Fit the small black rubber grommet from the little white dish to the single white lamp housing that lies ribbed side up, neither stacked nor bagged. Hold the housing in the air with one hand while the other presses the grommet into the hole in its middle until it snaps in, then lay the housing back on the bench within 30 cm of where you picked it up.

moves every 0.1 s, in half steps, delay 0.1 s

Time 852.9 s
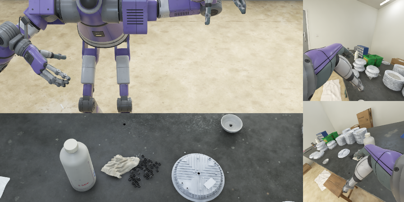C550 R422684450577559522528500404096t515488623i521606624m504606625r487607622e335712489 L559641469526562426409541502096t515512623i521394624m504394625r487393622e562676543

hold
Lt507496501i500497499m500499500
Lt537474501i501491496m500491499r500496499
Lt558443487i503475486m500478495r499487495
Lt550418467i505470479m500461483r497472485
Lt509413453i504473478m500465479r496470480
Lt485439464i503484485r496479484
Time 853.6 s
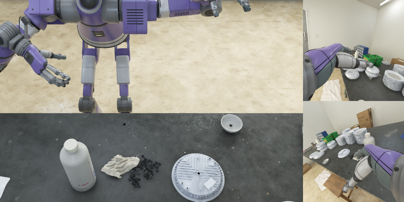C550 R422684450577559522528500404096t515488623i521606624m504606625r487607622e335712489 L559641469526562426409541502074t575459611i524373613m504369620r486378616e562676543

Lt480469481i501495495m501492492
Lt489491495i499500500m500499499r499498498
Lt495506506i493526520m500521515r500511509
Lt493521512i491559528m499575519r502550521
Lt483535511i493579520m501601484r506590499
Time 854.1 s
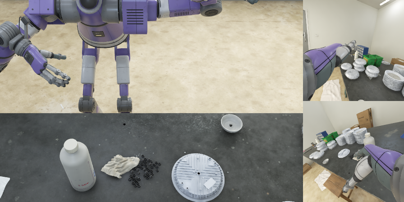C550 R422684450577559522528500404096t515488623i521606624m504606625r487607622e335712489 L559641469526562426409541502026t558400578i524366607m504353608r483360603e562676543

Lt471543501i497561506m503578454r507585459
Lt473535494m502533455r505548450
Lr502512468
Lt491511496i500503499m500501494
Lt495503497i500503499r500500495
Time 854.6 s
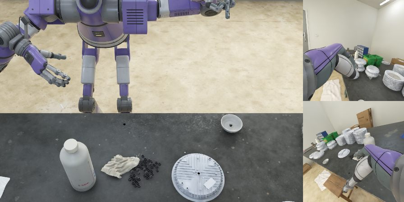C550 R422684450577559522528500404096t515488623i521606624m504606625r487607622e335712489 L559641469526562426409541502000t526451584i516445627m506456576r490460571e562676543

R502502502504500498500t500506501i500494501m500494500r500494500 L500504496502502500500t497503498i501506498
R508504503508498497500t500511501i500489501m500488500r500488500 L501510492506504501500
R515506506519494492500t500511501i500488501m500488500r500488500 L502522482514506504500i501504499
R525510511530492485500t500512500i500488500m500488500r500488500 L504536470522510505500i500501500e504504486
R532514516538492482500t500512500i500489500m500488500r500488500 L505546460528514505500e502506486
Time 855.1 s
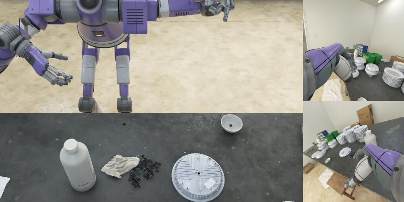C550 R424684451579555528530507405082t515498624i521595626m504596625r488596622e336713488 L559644467523566428409540507000t521456580i517452624m506456574r490460567e562676543

R536516518545490481500t500512500i500489500m500488500r500488500 L505550456530518505500
R538514521548488482500t500507500i500497500m500498500r500494500 L501554456528520505500
R538514523551488480500t501526497i500487499m500493499r500495500 L495554453523520507500
R534514522550490482500t500502500i500497500m500496500 L491550453517518506500
R532512522550490484500t501513498i500490499m500492499r500498500 L489548454511518505500
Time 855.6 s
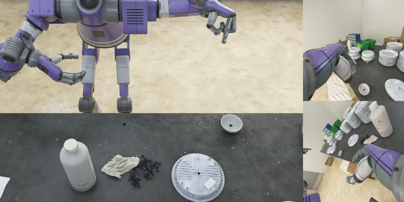C550 R434687458581523553543539418050t515517624i521580626m504583625r488582622e343721487 L559659456508583445410530531000t521456580i517452625m506456574r490460567e562676539

R532510520552490484500t500490501i500503500m500500501 L487548456507520505500
R530510518550490484500m500501500 L485544458507520505500
R528508517550490486500t499491501 L481544457505520505500
R528508517552490488500i500502500 L479544457504520504500
R526508517552490488500 L482542462504518504500
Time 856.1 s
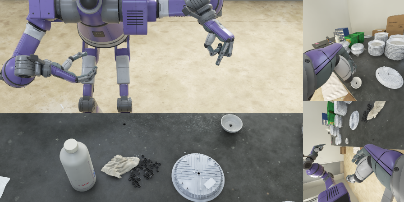C550 R442688463576482562557565450049t515515625i521578625m504579625r488580622e351729489 L555672444495588452416522550000t521456580i517452625m506456574r490460567e562677538

R524508515550490490500 L482538462502518504500
R523506511550490490500 L483536460500520502500
R521506511552490490500 L485534456500520502500
R521508509551488492500 L489530456500520502500
R519508508551488492500 L489530454498520502500
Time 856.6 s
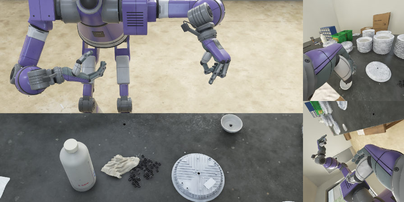C550 R448688467567445551567574491050t515514625i521579625m504579625r488580622e357737493 L549683432484588456426519565000t521456580i517452625m506456574r490460567e562677535

R519508506551488492500 L489530454498518500500
R520508504551488492500 L489528456498518500500
R518508504551488494500 L491526459496518498500
R516510504553486494500 L491528459496518498500
R516512502553484494500 L491528459496518498500
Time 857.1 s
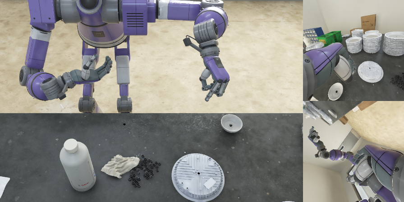C550 R453690467558422525570563534050t515514625i521579625m504579625r488580622e363744499 L546691420476588459439520577000t521456580i517452625m506456574r490460567e561678529

R516512500551486494500 L491526461494518497500
R514512498551486494500 L492526463495518495500
R514514498551484494500 L490526463495518495500
R514516498551482496500 L490526463495518495500e497496477
R514518498551482496500 L492526465495518495500e497494477
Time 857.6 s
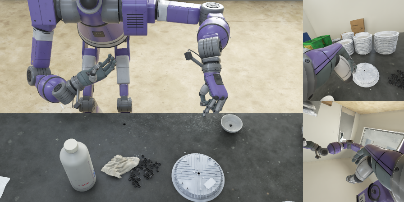C550 R457693466552415491565532569050t515514625i521579625m504579625r488580622e368750506 L544698409472587460455525586000t521456580i517452625m506456574r490460567e560678522

R516520500551484494500 L494526469495516493500e497496477
R518522500551482494500 L494526469495516493500
R518524498551480494500 L494524467493516493500
R519528496551482496500 L494526469493516491500
R519530492549482496500 L493526471493516491500
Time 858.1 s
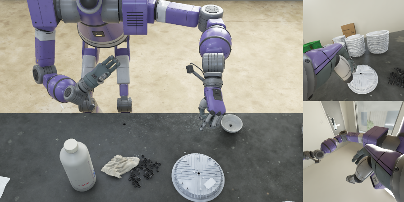C550 R462699464553425460552490585050t515514625i521579625m504579625r488580622e372753514 L542705400470587460471532590000t521456580i517452625m506456574r490460567e559678515

R520536488551480494500 L495528471495516491500
R520538482549480494500 L497526471493516489500e491500475
R522542480549480494500 L497526471493514489500e489498473
R524544483549480492500 L497524471493514489500e487502470
R524546485549480492500 L499526474493514487500e487504472
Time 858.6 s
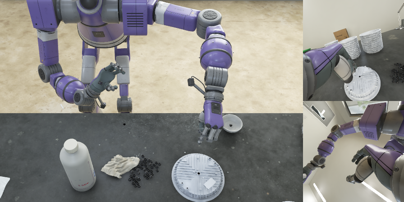C550 R468710460559447439534448578050t515514625i521579625m504579625r488580622e377756520 L540712392472587459488539591000t521456580i517452625m506456574r490460567e556679508

R523546489549480494500 L501526476491514487500e489508477
R525546493549480494500 L499526476491514487500e487512472
R527546497549480492500 L499526474493514487500e483514470
R526546499550480490500 L501524474494512485500e483516472
R526550501547480491500 L503526476492512485500e483520472
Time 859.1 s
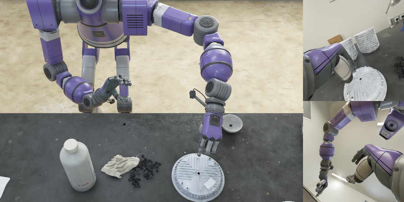C550 R475723457569474433516415550050t515514625i521579625m504579625r488580622e382757524 L540720385477587457505545589000t521456580i517452625m506456574r490460567e552681500

R526550503547480491500 L503524476492512485500
R526548503545482491500 L503522476492512485500
R524544505541482491500 L501522478493510487500
R518532504531486494500 L502518484495508489500
R512522501521492496500 L501512490497506494500
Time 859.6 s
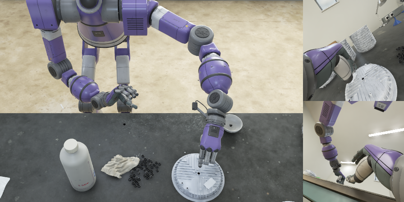C550 R483737458580495440502401510050t515514625i521579625m504579625r488580622e386758528 L541726378484587453521549584000t521456580i517452625m506456574r490460567e547687493

R506512501510496499500
R502504500504498500500 L500502498498500498500
hold
L500500500
hold
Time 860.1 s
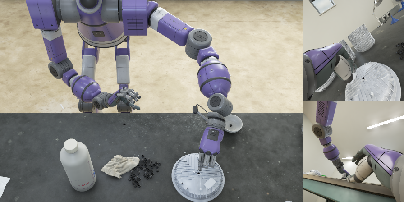C550 R484741458582500443500400500050t515514625i521579625m504579625r488580622e387758529 L541728376486587452525550583000t521456580i517452625m506456574r490460567e545689491

L502508502
L502520504
L503534506
L503542508
L503540506
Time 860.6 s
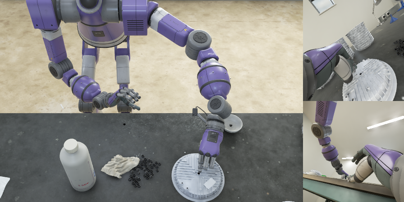C550 R484741458582500443500400500050t515514625i521579625m504579625r488580622e387758529 L542733378486587452525550583000t521456580i517452625m506456574r490460567e545691491

L504528502
L502518500
L500510500
L500508500
hold
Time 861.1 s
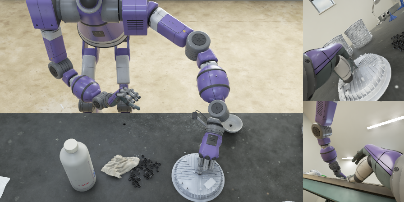C550 R484741458582500443500400500050t515514625i521579625m504579625r488580622e387758529 L542738378486586452525550583000t521456580i517452625m506456574r490460567e545692491

hold
R500502498 L498508500
R502502496 L498510504
R505500491 L495510507
R505500489 L492510513502502500500i500502499
R506500487 L489512527
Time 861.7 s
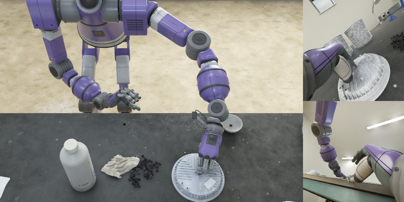C550 R485741457582500443500400500050t515514625i521579625m504579625r488580622e388757528 L542739379486586451525551583000t521456580i517450625m506456574r490460567e546691492

R508500485 L487510541502504500500
R508500487 L486510555502508500500i502510497
R505502489 L485510563502508500500i502513496
R503500490 L486510569502508500500
R503500494 L486510571502510498500
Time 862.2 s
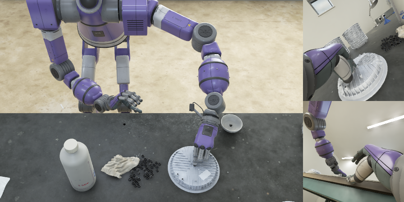C550 R487741454582500443500400500050t515514625i521579625m504579625r488580622e390757525 L539739390484586452528551581000t521456580i516445626m506456574r490460567e553689503

L484510571502510498500i502512496
L482510568502510500500i502513496
L476510566504510500500i502510497
L468510563504510500500i502512496
L457512557502510500500
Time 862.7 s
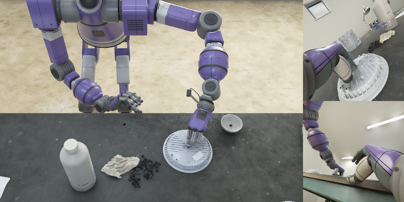C550 R487741453582500443500400500050t515514625i521579625m504579625r488580622e390757524 L534739408481586453534551579000t521456580i517450625m506456574r490460567e559685518

L446512552502510500500i502510496
L440512547502512500500
L436512547502512500500
L436514547502510500500
L434514549502510500500i501509496
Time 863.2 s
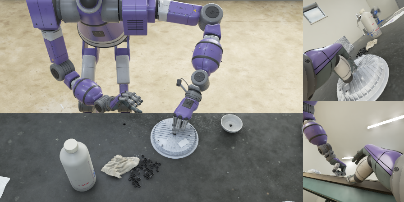C550 R487741453582500443500400500050t515514625i521579625m504579625r488580622e390757524 L521738421477586454540552576000t521456580i518453624m506456574r490460567e561684527

R500500498 L432514548502512502500
L438512545502512502500i502511496
L453512537
L469512527502506500500
L478512520i501511495
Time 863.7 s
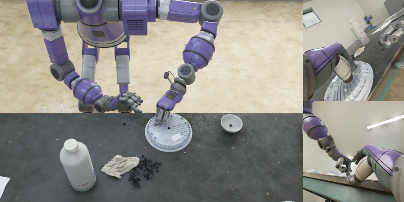C550 R487741453582500443500400500050t515514625i521579625m504579625r488580622e390757524 L505738432473585455545552572000t521456580i518451625m506456574r490460567e562683531

L478512518502504500500i501510496
L478514516500504500500
L478516520500504502500
Re500502500 L475514527500506502500e501504506
L474514533
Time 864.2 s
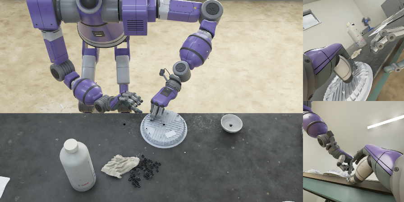C550 R487741453582500443500400500050t515514625i521579625m504579625r488580622e390758524 L500738436471585455547553570000t521456580i517453624m506456574r490460567e562684533

L474514533
L480516532i501508497
L485514526i501508497
L487514523i501508497
L490514517
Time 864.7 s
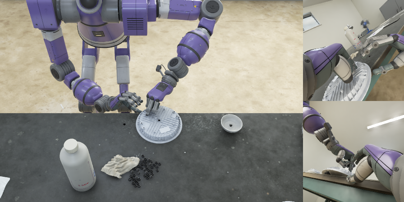C550 R487741453582500443500400500050t515514625i521579625m504579625r488580622e390757524 L496738443470584455548554569000t521456580i517452624m506456574r490460567e562683537

L491514511i501509497
hold
hold
L495512505
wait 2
L496508504
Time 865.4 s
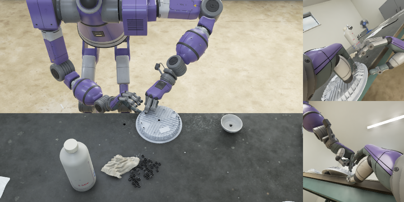C550 R487741453582500443500400500050t515514625i521579625m504579625r488580622e390757524 L495739445470584455548554569000t521456580i517451625m506456574r490460567e562682538

L496500504
L502490498
L507484495500500500500i501507497
L507486495i501506497
Li500499500
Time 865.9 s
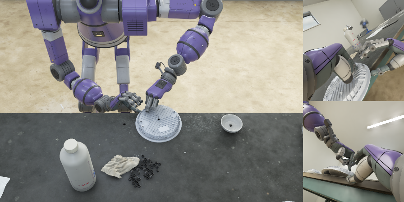C550 R487741453582500443500400500050t515514625i521579625m504579625r488580622e390757524 L496737445470584456548554569000t521457581i518458622m506456574r490460567e562682539

Li499497501
hold
Li499495502
hold
hold
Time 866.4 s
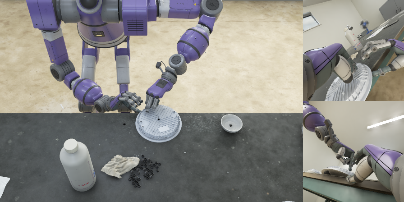C550 R487741453582500443500400500050t515514625i521579625m504579625r488580622e390757524 L496736445470584455548554569000t521456580i517454624m506456574r490460567e562681539

L500498500i500499500
L504494498500500500500
L508490497498502500500
L512486497494502499500i500501500
L514480498492502499500i500502500
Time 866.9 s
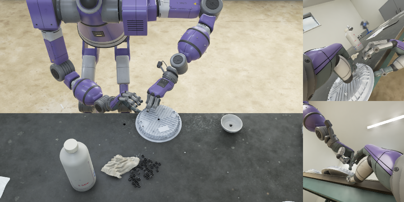C550 R487741453582500443500400500050t515514625i521579625m504579625r488580622e390757524 L497734445469584455549555568000t521456580i517452624m506456574r490460567e562681540

L519476496492504499500i500501500
L522476499494504499500i500499500
L524474499492504499500
Re498500500 L528474501492504499500e496518530
L528476503492504499500i500498501e494526534
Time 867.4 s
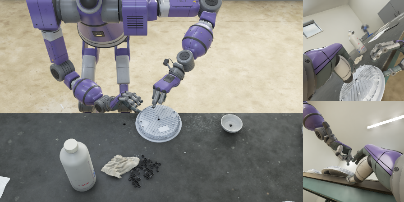C550 R487741453582500443500400500050t515514625i521579625m504579625r488580622e390757524 L503727444469580450551559562000t521456580i518454624m506456574r490460567e562682546

L530480504494504499500i500498501e494528532
L530484505494504497500e493530527
L527488507496504498500e491538525
L527492507498504500500e489544521
L524498505500504500500e488550515
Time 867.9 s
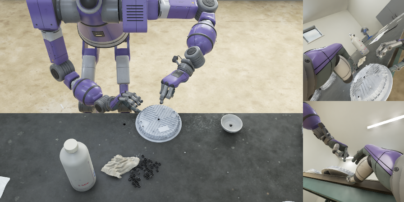C550 R487741453582500443500400500050t515514625i521579625m504579625r488580622e390757524 L511723445468578447555561557000t521456580i518453624m506456574r490460567e560690553

L520502502e485558508
L516508502504502500500e484558500
L510512499506504501500e483560492
L505514495506504501500e482558482
L499514490506504501500e482554478
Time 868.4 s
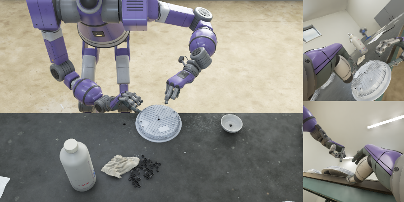C550 R487741453582500443500400500050t515514625i521579625m504579625r488580622e390757524 L515725446466580450556560557000t521456580i518453624m506456574r490460567e556706555

L494516485508504499500e481554470
L490516483508502499500e480550465
L488512480508502501500e480546463
L486510480508504499500e480540461
L484508480508504499500e483532460
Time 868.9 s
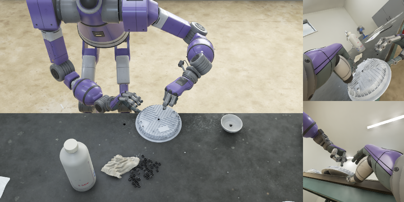C550 R487741453582500443500400500050t515514625i521579625m504579625r488580622e390757524 L513729442464583457558555560000t521456580i518453624m506456574r490460567e550720547

L482506482506502499500e484526464
L484504482506502499500e486522466
L486502484504502498500e488518468
L489502487504502498500e489514475
L491500491e492508481
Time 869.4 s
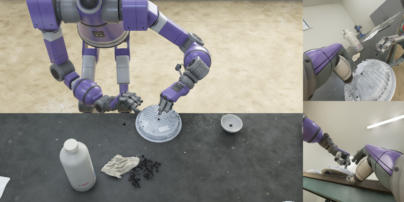C550 R487741453582500443500400500050t515514625i521579625m504579625r488580622e390757524 L508730437465586463560551561000t521456580i518453624m506456574r490460567e546727537

L495500493e495504489
Le497502494
hold
hold
R500502500 L502516504
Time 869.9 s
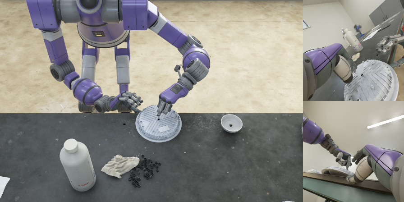C550 R487741453582500443500400500050t515514625i521579625m504579625r488580622e390757524 L508730436465586464561550562000t521456580i518453624m506456574r490460567e545729534

L503532506
R500502500 L504536504
R500504500 L502532502
L500522500
L500514500
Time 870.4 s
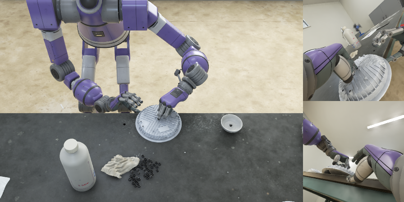C550 R487742453582500443500400500050t515514625i521579625m504579625r488580622e390757524 L508738437465586464561551561000t521456580i518453624m506456574r490460567e543732536

L500510500502500498500i499500500
hold
hold
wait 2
L498510502
L493510505
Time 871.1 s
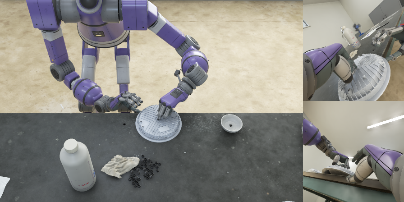C550 R487742453582500443500400500050t515514625i521579625m504579625r488580622e390757524 L508738437465586464561550562000t521456580i517452625m506456574r490460567e542732536

L487512509
L477512511500500502500
R500500500 L466512514i500503499
L462512518500502502500
L459512519500502502500i501505498
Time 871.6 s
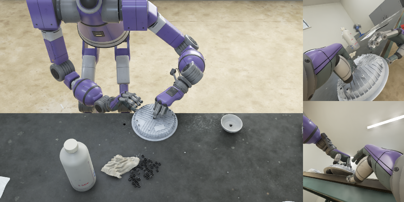C550 R487742453582500443500400500050t515514625i521579625m504579625r488580622e390757524 L503738440464586463560552561000t521456580i517449625m506456574r490460567e541733539

L465512520500500502500
L470512519
L478512518i501507498
L482512518i501508498
L486510512
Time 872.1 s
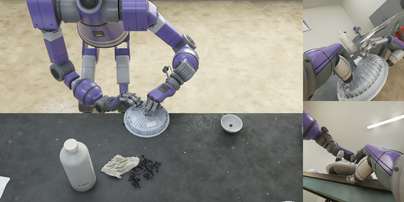C550 R487742453582500443500400500050t515514625i521579625m504579625r488580622e390757524 L496739444463584461559554560000t521456580i516448626m506456574r490460567e539735544

L491510509
hold
Li501509497
hold
Li502510497
Rt500503500i500497500m500498500r500497500 Li502511496
Rt500506500i500495500m500495500r500495500 Li502512496
Ri500495500r500495500 Li502513495
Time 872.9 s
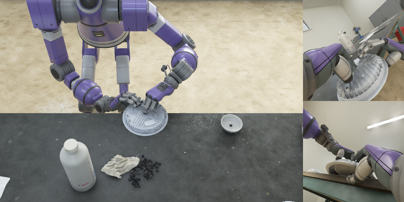C550 R487742453582500443500400500049t515515625i521579625m504579625r488579622e390757524 L495739445463584461559554560000t521456580i517449626m506456574r490460567e538736545

Rt500505500i500495500m500496500r500495500
Rt500505500i500495500m500496500r500495500
Rt500505500i500496500m500496500r500495500 Li502510496
Rt500505500i500495500m500496500r500495500
Rt500505499i500496500m500496500r500495500
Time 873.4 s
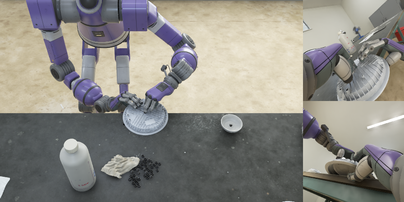C550 R487742453582500443500400500033t515523625i521570625m504572625r488571622e390757524 L494738445463584461559554560000t521456580i517453624m506456574r490460567e538736545

Rt500505499i500495500m500496500r500495500
Rt500505500i500495500m500496500r500495500
Rt500503500i500495500m500496500r500495500
Rt500503500i500495500m500496500r500495500
Rt500504500i500495500m500496500r500495500
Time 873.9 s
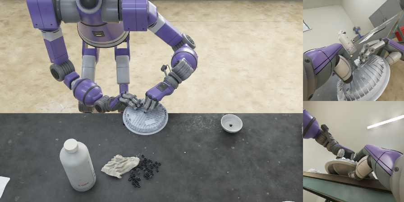C550 R487742453582500443500400500019t515530624i521563625m504565625r488563622e390757524 L494738445463584461559554560000t521456580i518453624m506456574r490460567e538736545

Ri500495500m500496500r500494500
Rt500504500i500495500m500496500r500494500
Rt500504500m500496500r500499500
Rt500504500i500500499m500495500r500500499
Rt500499500i500501499m500495500 Li501508496
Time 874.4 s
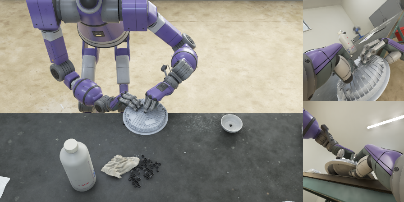C550 R487741453582500443500400500009t515535624i521557626m504559625r487557622e390757524 L494738445463584461559554560000t521456580i518453624m506456574r490460567e538736545

Rt500501500i500497499m499500500r500498499
Rt502521492i499485495m500495497r500497499
Rt505540478i498475489m501489493r501494498
Rt508547467i498468482m501483491r501491496
Rt507542470i497467481m501483491r501491496
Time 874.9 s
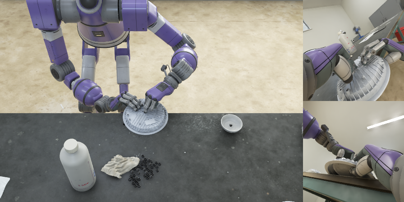C550 R487742453582499443500400501000t516542622i521556625m504557625r487557622e390757524 L494738445462584461559554560000t521456580i518454624m506456574r490460567e538736545

R500498500m503484491r501491496
Li500507497
Li500506497
R500498498 Li500503498
R500496498 Li499502498
Li500504498
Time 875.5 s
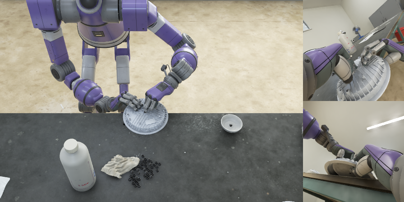C550 R487742453582498443499400502000t516542622i521555625m505556624r487556621e391757524 L494738446462584461559554560000t521457580i518455624m506456574r490460567e538736545

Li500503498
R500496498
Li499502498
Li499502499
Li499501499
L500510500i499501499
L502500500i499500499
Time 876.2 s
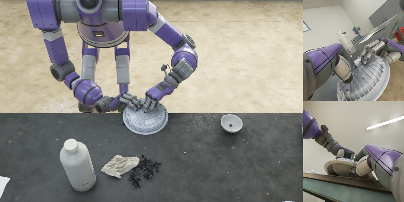C550 R487741453582499443499400501000t516542622i521555625m505555624r487555621e391757524 L494738446462584461559554560000t521457580i517454624m506456574r490460567e538736545

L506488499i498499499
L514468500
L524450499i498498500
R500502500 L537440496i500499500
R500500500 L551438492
